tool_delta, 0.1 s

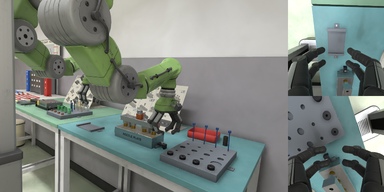R 95 233 726, 0 100 0, -90 0 -44, 34, tips 18 -28 132, 18 22 130, -18 22 131, -18 -22 131. L -291 171 1043, 0 100 0, 63 0 78, 54, tips 18 35 147, 18 -35 147, -18 -35 147, -18 35 146. Base. Camera 299, 1 12 99, 100 -6 0

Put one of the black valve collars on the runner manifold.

R521500530501500487496t500505498i500502500m500501499r500500500 L500500500500500500501t500500500i500500500m500500500r500500500
